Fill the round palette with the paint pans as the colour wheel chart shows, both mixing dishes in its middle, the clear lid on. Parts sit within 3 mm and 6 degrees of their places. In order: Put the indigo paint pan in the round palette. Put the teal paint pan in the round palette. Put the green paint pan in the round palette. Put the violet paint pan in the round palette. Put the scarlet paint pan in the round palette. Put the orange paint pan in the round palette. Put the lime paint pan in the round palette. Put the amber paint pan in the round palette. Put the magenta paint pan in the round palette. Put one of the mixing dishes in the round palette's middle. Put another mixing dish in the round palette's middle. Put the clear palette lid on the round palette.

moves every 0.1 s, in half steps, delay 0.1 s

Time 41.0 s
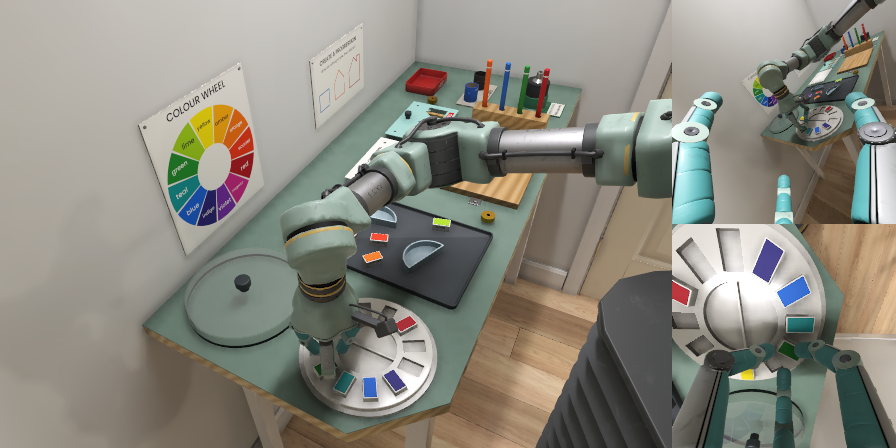C541 R490649356499600501415500448031t500478646i520512646m479512646e534600410 L513600282477507597597504523142t500582647i571459647m429459647e576637198

R515476603500484500500
R519486621500480500500
R521494632500478500500
R521496636500476500500m499500500
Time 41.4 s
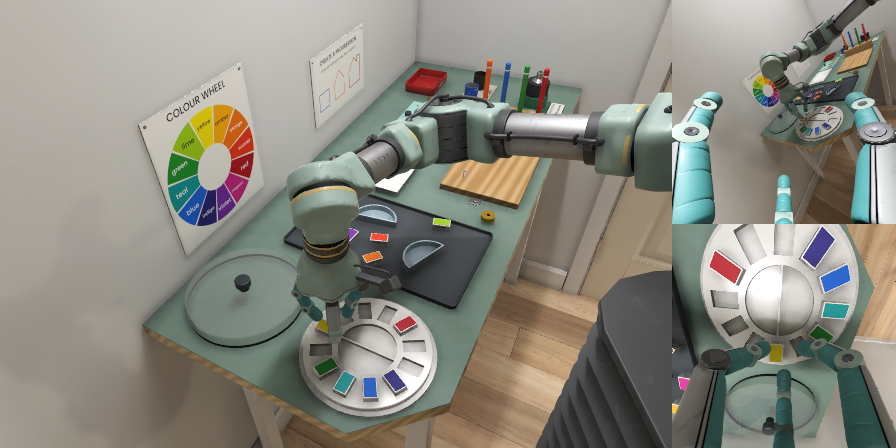C541 R491645370499600501419500441036t500474647i522513647m478513646e540596420 L513600283477507597597504523142t500582647i571459647m429459647e576637198

R521498636500476500500
R521498636500478500500
R522498638500478500500
R522496638500478500500
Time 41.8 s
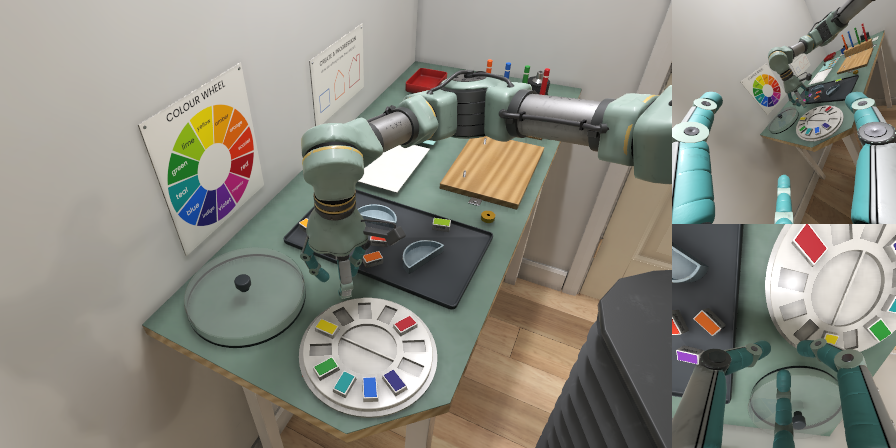C541 R494645390499600500427500431036t500474647i522513647m477513646e551592432 L513600283477507597597504523142t500582647i571459647m429459647e576637198

R522496638500476500500
R521496634500478500500
R519498625500478500500
R516498609500482500500
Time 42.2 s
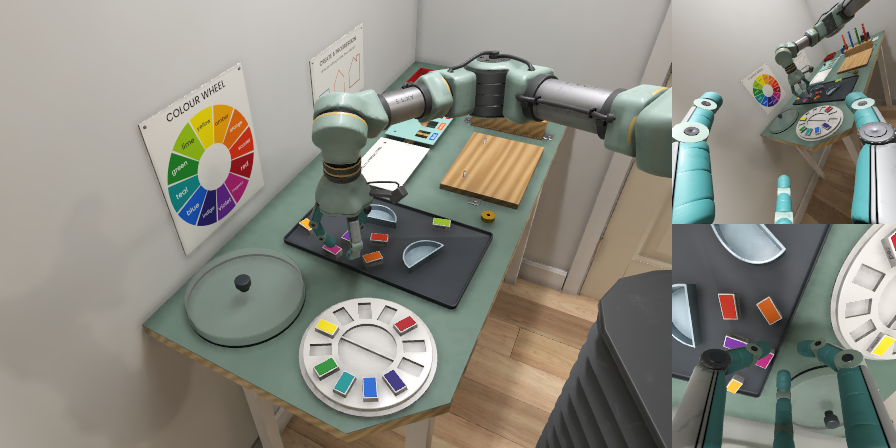C541 R497645414499600500437499422036t500474647i522513647m477513646e564588442 L513600283477507597597504523142t500582647i571459647m429459647e576637198

R514500585502486500500
R510500561502490500500
R506502537
R503504518
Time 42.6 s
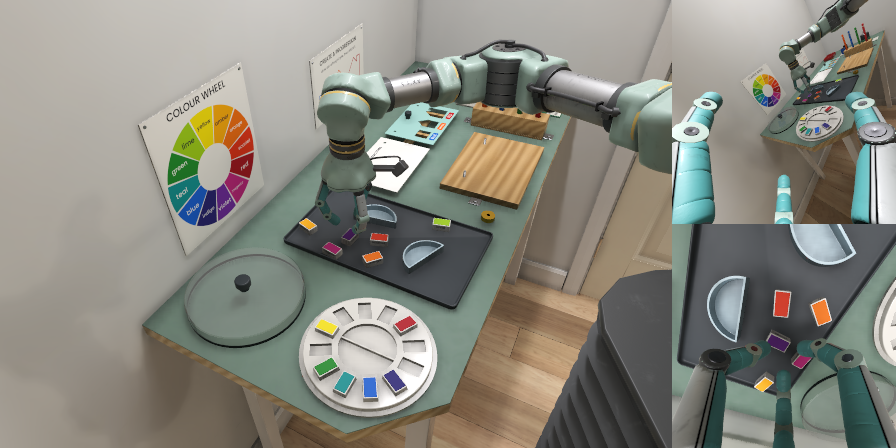C541 R499646427500600500443500418036t500474647i522513647m477513646e568587445 L513600283477507597597504523142t500582647i571459647m429459647e576637198

R503504506500498500500
hold
R502498500
hold
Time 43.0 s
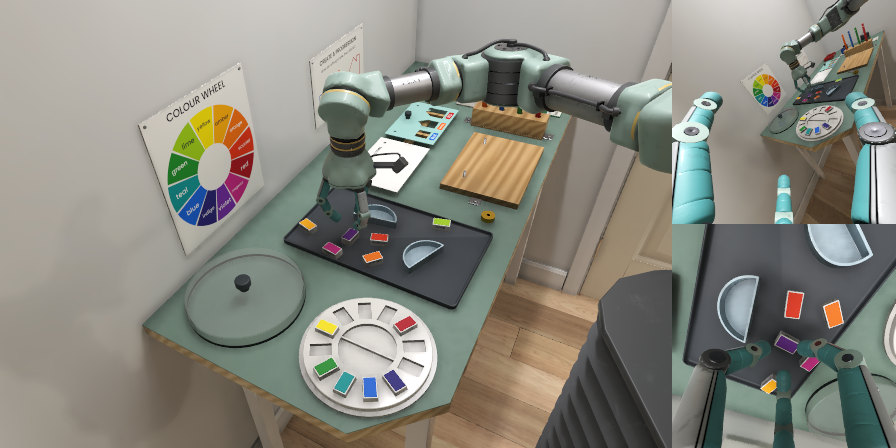C541 R499647429500600500444500417036t500474647i522513647m477513646e568587445 L513600283477507597597504523142t500582647i571459647m429459647e576637198

hold
hold
hold
R501496496
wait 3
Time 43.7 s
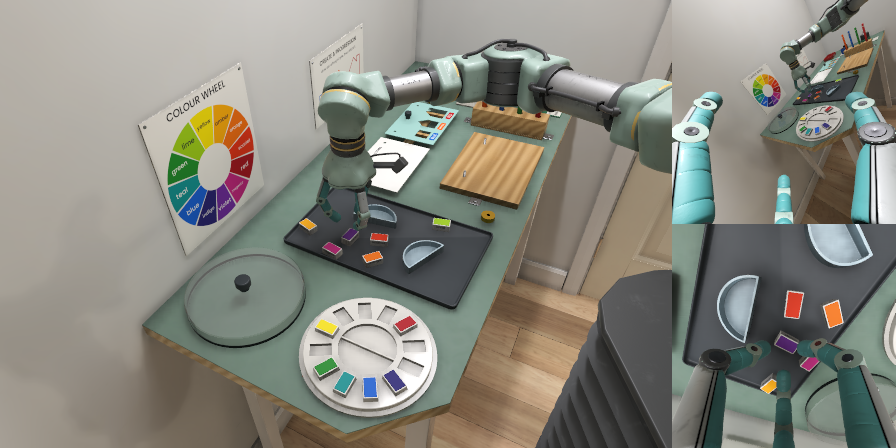C541 R499647429500600500444500417036t500474647i522513647m477513646e568587445 L513600283477507597597504523142t500582647i571459647m429459647e576637198

hold
R501514496
R501530496502502500500
R501546496
R502550498t500504500i496498500m503499500
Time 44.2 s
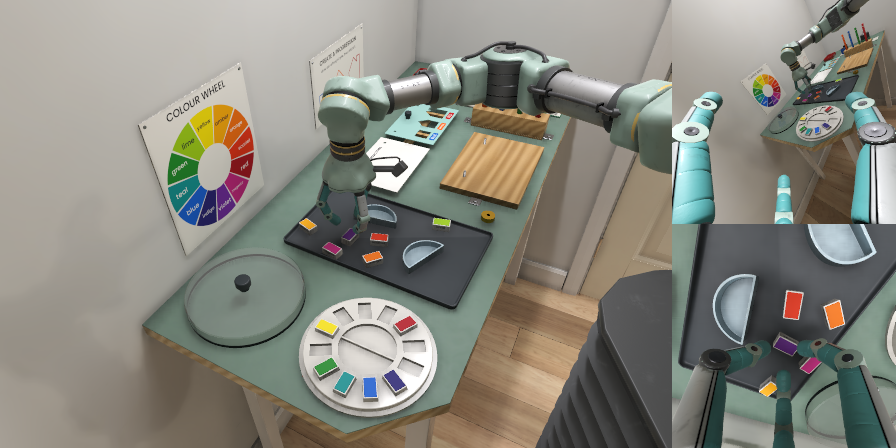C541 R499650428500600500444500417036t500474647i522513647m477513646e568589444 L513600283477507597597504523142t500582647i571459647m429459647e576637198

R502540498t500505500m509495500
R502528500t500505500i495498500
R502514500t500505500i495497500m504498500
Rt500505500i496497500m503499500
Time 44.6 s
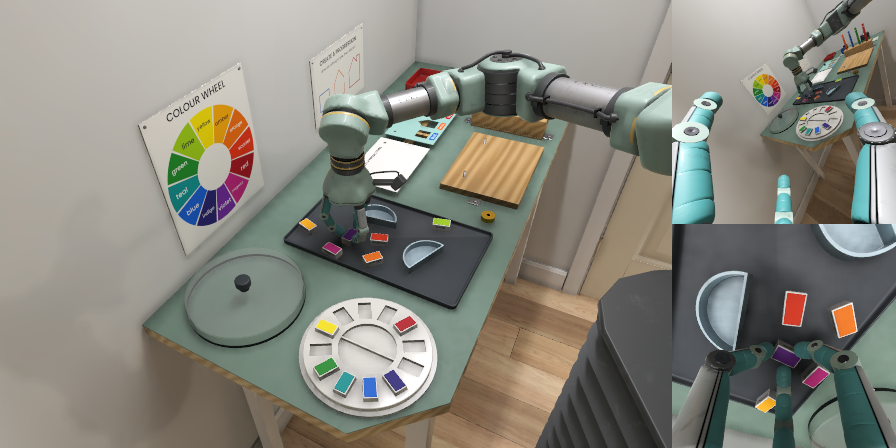C541 R499656428500600501443501417025t500479647i519511647m484509647e567591444 L513600283477507597597504523142t500582647i571459647m429459647e576637198

Rt500502499i497498498m504498498
Rt500504498i493497496m509495496
Rt500506496i489495494m513493493
Rm512494494
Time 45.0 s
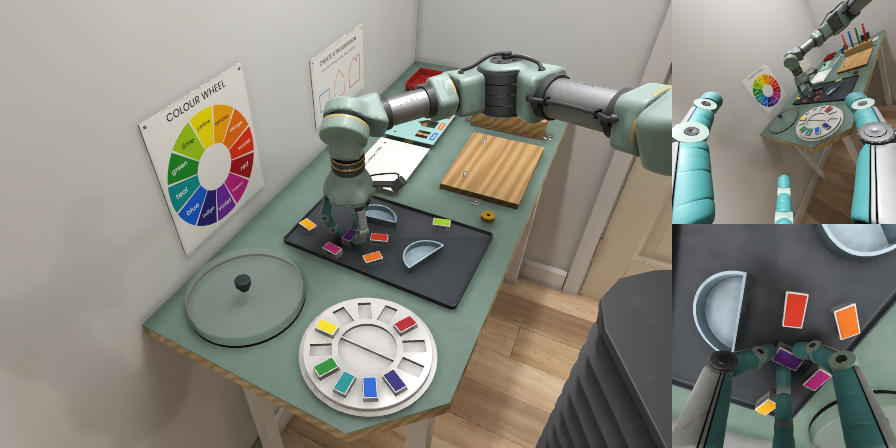C541 R499656428500600501444501417022t500482646i517509646m484508646e567591444 L513600283477507597597504523142t500582647i571459647m429459647e576637198

Ri489496495
hold
R502494498
R502478498t500505498
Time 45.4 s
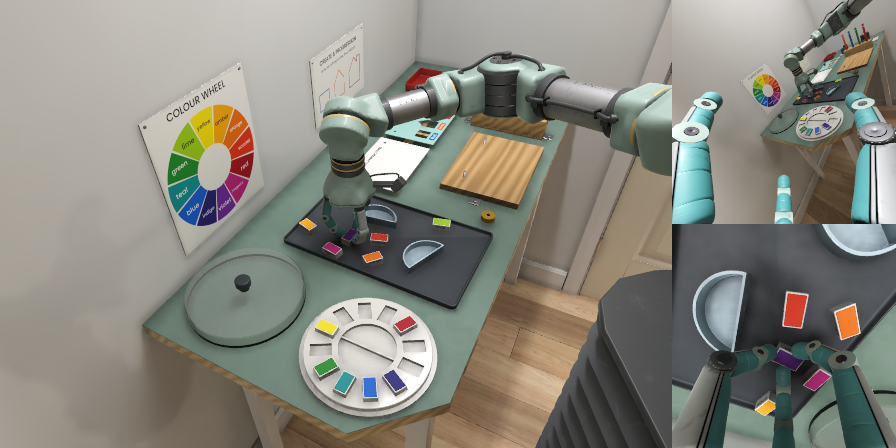C541 R499656428500600501444501417021t500482645i517509646m485508646e567591444 L513600283477507597597504523142t500582647i571459647m429459647e576637198

R503460495500498500500
R506446487500492500500
R511442470498482500500
R517446446498466502500i489497495
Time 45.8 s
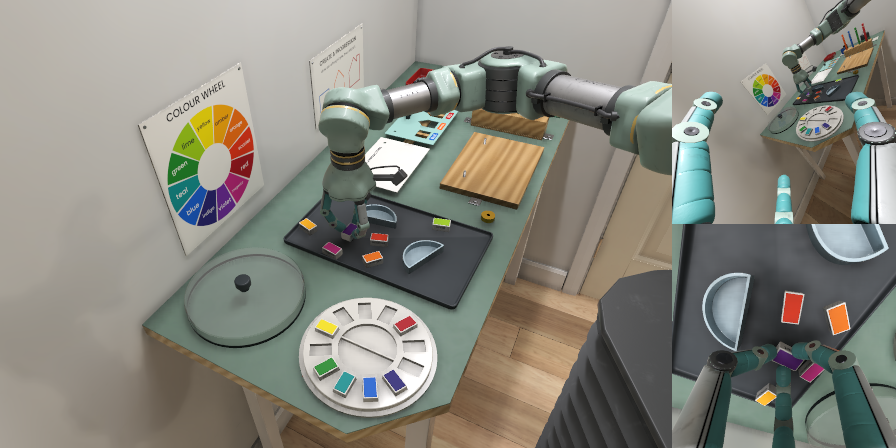C541 R499651428500600500445500416021t500482645i517509646m485508646e568590444 L513600283477507597597504523142t500582647i571459647m429459647e576637198

R523456421498450502500
R529470396499434504500
R534484379499422504500
R536492368499416504500
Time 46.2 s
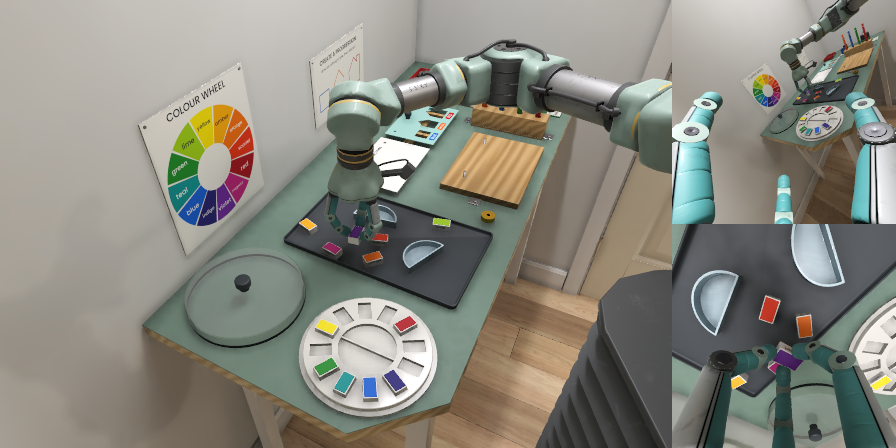C541 R503645413498600499474499403021t500482645i517509646m485508646e567587445 L513600283477507597597504523142t500582647i571459647m429459647e576637198

R538496364501414504500
R538496364501412504500i489498495m512496494
R539496361501412504500
R540498363501412504500
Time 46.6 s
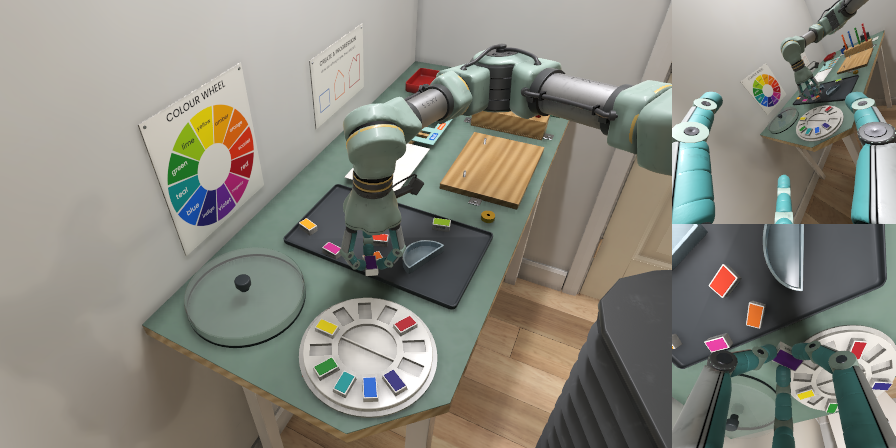C541 R507645395496600499514499401021t500482645i517509646m485508646e564588442 L513600283477507597597504523142t500582647i571459647m429459647e576637198

R539498361501412506500
R540498363501412506500e430502449
R540498365501414506500
R536500376501420506500
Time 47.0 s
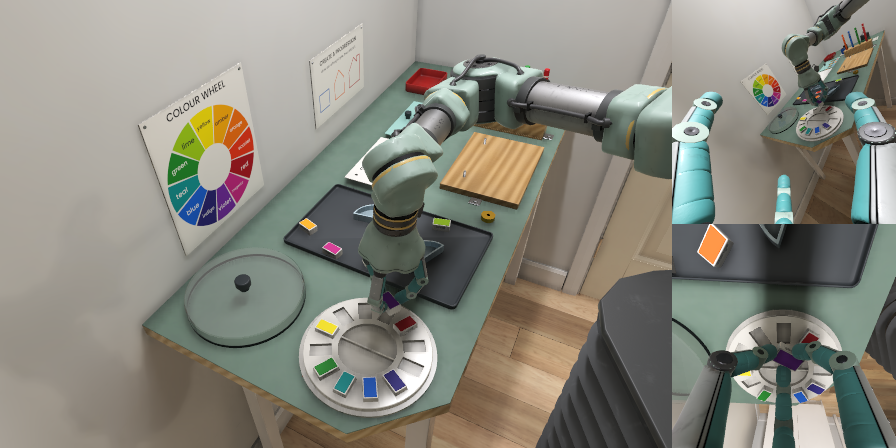C541 R513645374494600498557501418021t500482645i517510646m485508646e555589436 L513600283477507597597504523142t500582647i571459647m429459647e576637198

R532502389501428506500
R526506414501444504500
R520510438501460504500
R514514463500476502500
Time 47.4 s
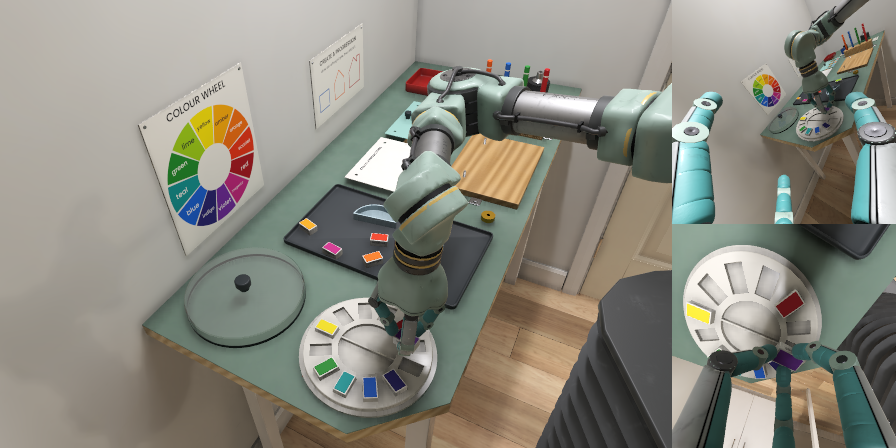C541 R518646357493600496584504446021t500482645i517510646m485508646e543589426 L513600282477507597597504523142t500582647i571459647m429459647e576637198

R507518481
R505516493
R502512498
R502506500
